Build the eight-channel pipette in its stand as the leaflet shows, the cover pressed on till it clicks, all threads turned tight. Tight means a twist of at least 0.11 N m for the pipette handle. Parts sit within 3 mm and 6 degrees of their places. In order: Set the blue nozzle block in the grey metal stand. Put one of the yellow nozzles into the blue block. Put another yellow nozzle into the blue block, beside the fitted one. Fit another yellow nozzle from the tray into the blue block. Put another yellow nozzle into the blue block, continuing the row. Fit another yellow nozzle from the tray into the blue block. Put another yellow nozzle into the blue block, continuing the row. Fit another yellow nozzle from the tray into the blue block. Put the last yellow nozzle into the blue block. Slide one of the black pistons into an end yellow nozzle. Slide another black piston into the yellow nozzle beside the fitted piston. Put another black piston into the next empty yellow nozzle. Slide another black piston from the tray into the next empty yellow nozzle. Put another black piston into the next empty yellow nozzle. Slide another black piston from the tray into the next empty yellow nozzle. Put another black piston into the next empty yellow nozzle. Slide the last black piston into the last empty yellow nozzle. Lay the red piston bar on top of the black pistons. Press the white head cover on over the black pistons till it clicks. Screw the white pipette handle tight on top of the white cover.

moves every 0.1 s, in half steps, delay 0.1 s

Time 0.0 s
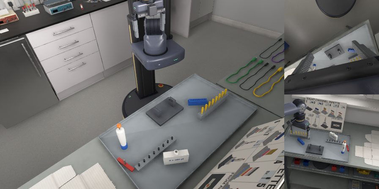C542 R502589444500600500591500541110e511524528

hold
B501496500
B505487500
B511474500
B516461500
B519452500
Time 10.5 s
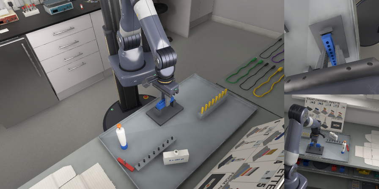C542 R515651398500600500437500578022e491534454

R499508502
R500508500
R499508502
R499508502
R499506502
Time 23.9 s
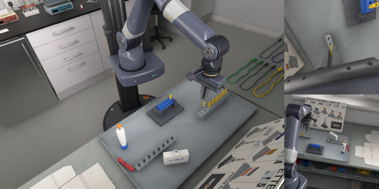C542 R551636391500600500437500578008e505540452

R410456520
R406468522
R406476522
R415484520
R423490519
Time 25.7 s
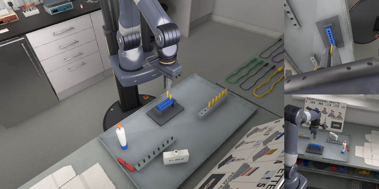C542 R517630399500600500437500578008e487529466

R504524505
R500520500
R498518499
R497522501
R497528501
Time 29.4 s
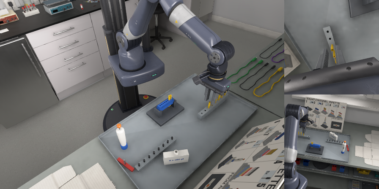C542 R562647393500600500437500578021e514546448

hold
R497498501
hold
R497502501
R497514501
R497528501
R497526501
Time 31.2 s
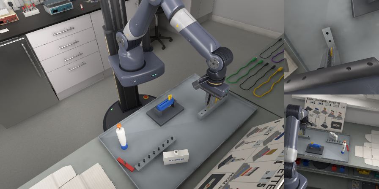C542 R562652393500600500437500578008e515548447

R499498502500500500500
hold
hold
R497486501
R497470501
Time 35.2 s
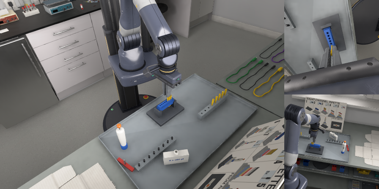C542 R517641399500600500438500578008e489531462

R499530502
R499520502
R499512502
R500506500
hold
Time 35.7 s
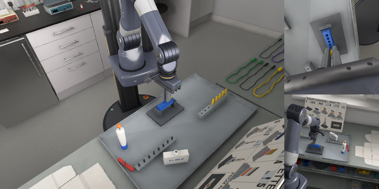C542 R517647399500600499438501578008e490533458

hold
R499500502
hold
R499500502500500500510
hold
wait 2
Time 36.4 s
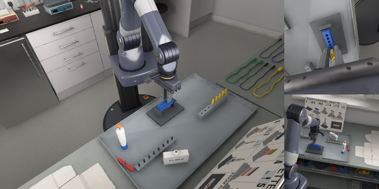C542 R517647399500600500438500578018e491533458

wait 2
R500486500
R503474499500500500503
R519466500
R539468499
R567478496
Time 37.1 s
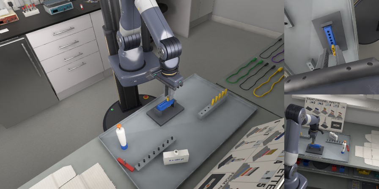C542 R520642399500600500438500578021e490532460

R587490495
R596496496
R599500496
R599506496
R594510495501498498500
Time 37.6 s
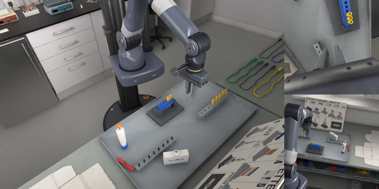C542 R545640398500600500438500578021e501536456

R586512497
R573514498
R554518498498500499500
R534518499
R519516500
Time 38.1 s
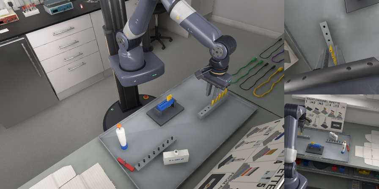C542 R565644397500600500437500578021e514544451

R506514499
R498506499
hold
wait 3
R497498501
hold
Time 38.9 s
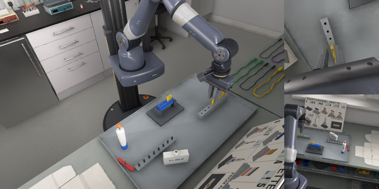C542 R567647397500600500437500578021e516546450

hold
R497514501
R496528502
R496528502
R499516502
R499506502
hold
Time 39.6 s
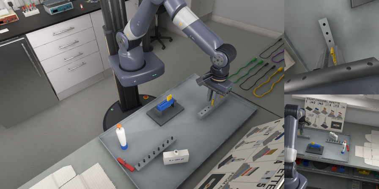C542 R567652397500600500437500578021e517548449

hold
R497498501500500500487
hold
hold
hold
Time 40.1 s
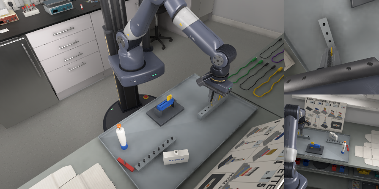C542 R567652397500600500437500578008e517548449

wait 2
R499486502
R497472501
R497454501
R493440500
R467436500
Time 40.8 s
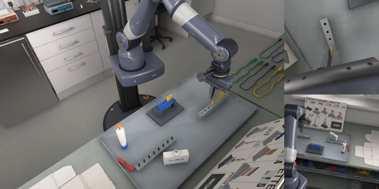C542 R567645397500600500437500578008e516546450

R438438500
R418448501
R407460499
R403470498
R400476499
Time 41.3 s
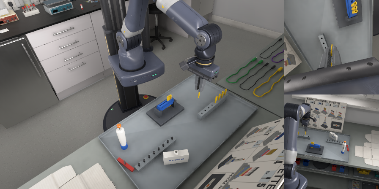C542 R547631396500600500437501578008e503537457

R399480500
R402484500
R412490499
R422496499502502501500
R438500500
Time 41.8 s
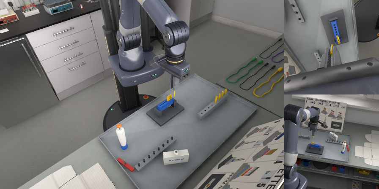C542 R522627396501600500437501578008e489530464

R454504501
R473510501
R488510499
R496506499
hold
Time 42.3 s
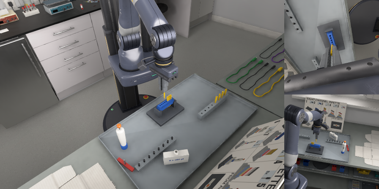C542 R513629396500600500438500578008e486529465

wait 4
R502500501
hold
hold
hold
R506508509
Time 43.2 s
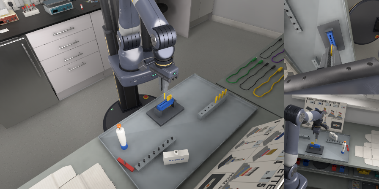C542 R513629396500600500438500578008e486529464

R514518514
R511524512
R502524504
R499522502
R499518502
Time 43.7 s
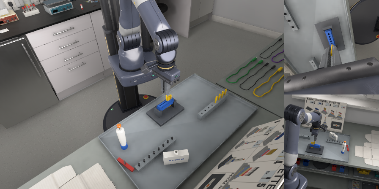C542 R515635398500600500438500578008e487530463

R500520500
R500528500
R500536500
R499536502
R499530502
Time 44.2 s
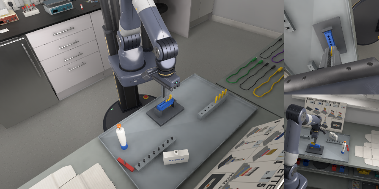C542 R516643398500600500438500578008e489532459

R499520502
R499512502
hold
R500502500
hold
hold
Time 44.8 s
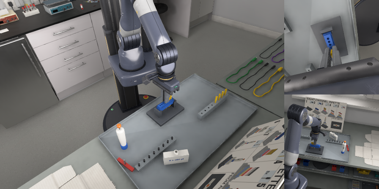C542 R515647398500600500438500578008e490533457

R499500502498498499510
hold
R499500502500500500500
hold
hold
hold
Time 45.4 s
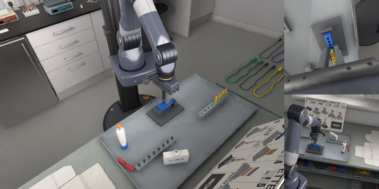C542 R516647398500600500437500578018e490533457

R498484499
R503470499500500500503
R525466502
R550470504
R577480503
R598490505
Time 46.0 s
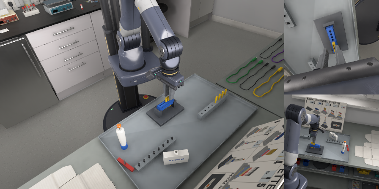C542 R521641398500600500437500578021e491532460

R604498506
R607502506
R607506506
R604508506
R594510507
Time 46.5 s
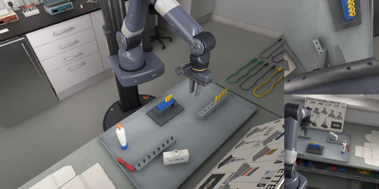C542 R550640399500600500437500578021e504538456

R583514505
R564518504
R544518503
R523516501
R507514500
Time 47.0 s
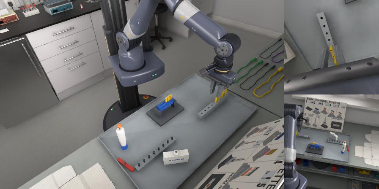C542 R571645401500600500437500578021e517546452

R499508502
hold
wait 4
R497498501
hold
hold
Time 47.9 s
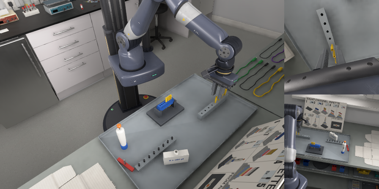C542 R572647401500600500437500578021e518547452

R497514501
R497528501
R497526501
R498516499
hold
hold
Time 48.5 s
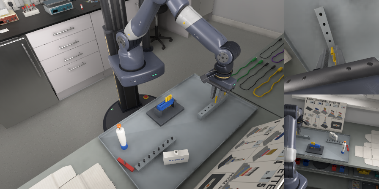C542 R572652401500600500437500578021e519549450

R497498501500498500487
hold
hold
hold
hold
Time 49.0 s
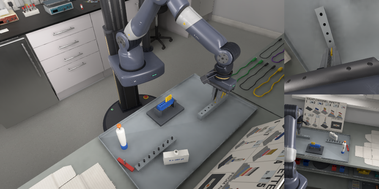C542 R572653400500600500437500577008e520549450

R499498502500500500497
hold
hold
hold
R497486501
R497468501
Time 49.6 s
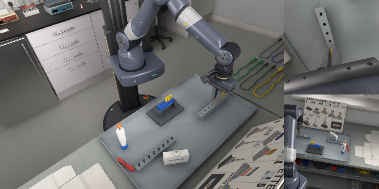C542 R572652401500600500437500577008e520549450

R494448501
R486434500
R457434496
R426438492
R405450492500502500500
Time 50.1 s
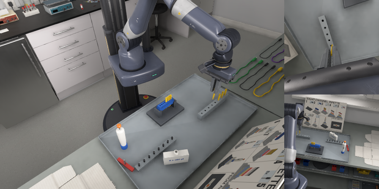C542 R565637400500600500437500577008e514543454

R397464492
R394472490
R392476489500500500500
R394482490
R396486491
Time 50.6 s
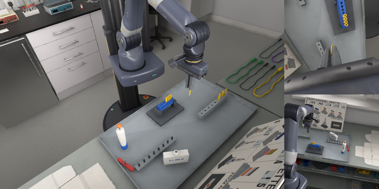C542 R537629397501600500437500578008e497533460

R403490491
R412494492
R430500494
R447506496
R468510498
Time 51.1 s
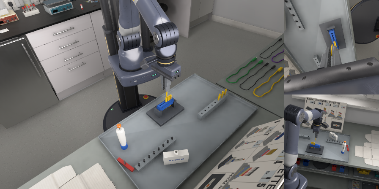C542 R514627395501600500437500578008e486530464

R484512499
hold
hold
hold
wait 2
R500500500
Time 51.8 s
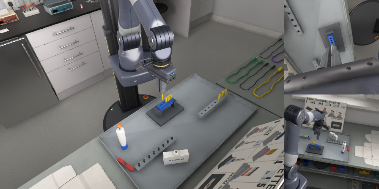C542 R511629394500600500437500578008e485530464

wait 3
R509508508
R517518514
R512524510
R504524505
R499520502
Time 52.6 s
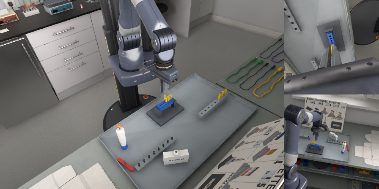C542 R514633396500600500437500578008e486530463

R497518501
R497522501
R499528502
R500534500
R499536502
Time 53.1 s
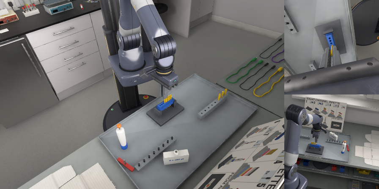C542 R514640396500600500437500578008e488531460

R501530503
R502520501
R501512503
R499506502
hold
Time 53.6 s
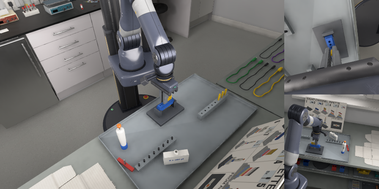C542 R514647396500600500437500578008e489533456

hold
R501500503501502498510
hold
R500500500500500500500
R498498499
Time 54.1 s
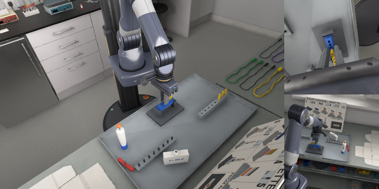C542 R514647396500600500438500578018e489533456

hold
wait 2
R499486502
R503474502500500500503
R521468504
R543470504
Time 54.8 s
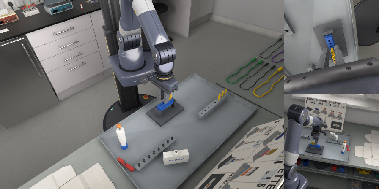C542 R514644396500600500438500578021e489533457

R568478509
R588488512
R599496513
R601500514
R598502515
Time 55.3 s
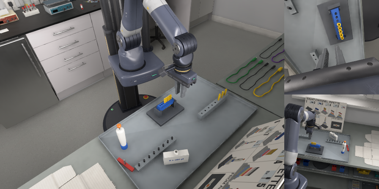C542 R534640399500600500438500578021e496534458

R598502512
R599506513
R597508513
R585512513
R574514511499498497500
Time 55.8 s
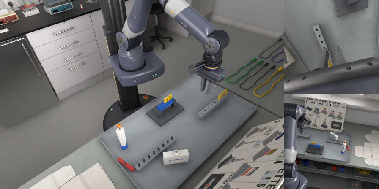C542 R562641402500600500438500578021e511541455

R558516507
R540516505
R519516503
R508512503
R499506502
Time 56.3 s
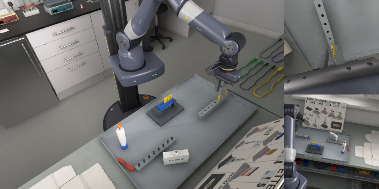C542 R576646404500600500437500578021e520547453

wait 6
R497498501
hold
hold
R497514501
R497530501
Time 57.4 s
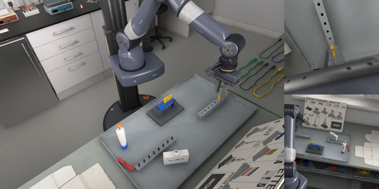C542 R576647404501600500437500578021e520547453

R497528501
R497516501
R497506501
hold
hold
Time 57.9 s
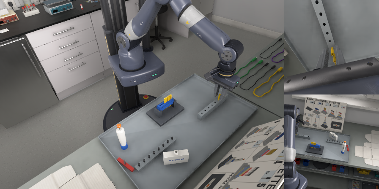C542 R576652404501600500437500578021e522549452

R497498501499500502487
hold
hold
hold
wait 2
R499486502
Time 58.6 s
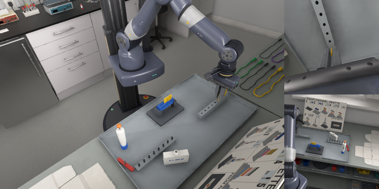C542 R576652404500600500437500578008e522549452

R499472502
R497452501
R489438498
R463434495
R433442489
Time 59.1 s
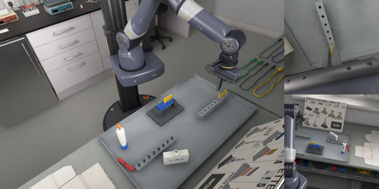C542 R575641404500600499437500578008e519546454

R412454485
R403464484
R400472484
R399476486
R400480484500502500500
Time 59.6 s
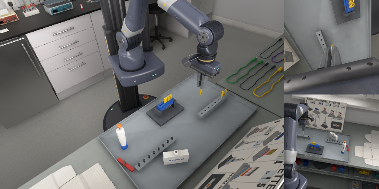C542 R550631400500600500437501578008e503536459

R400484484
R400488484502500501500
R400490484
R409494485
R420496488
